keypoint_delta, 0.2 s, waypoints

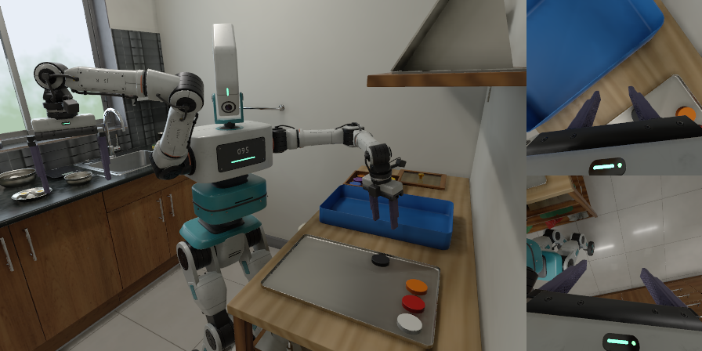R -486 255 757, 0 100 0, -79 0 -61, 128. L 411 515 984, 21 97 11, 49 0 -87, 67. Base. Camera 614, -1 32 95, 100 3 0

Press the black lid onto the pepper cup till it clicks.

R500500500 L480513455500500497500501497 B500500500
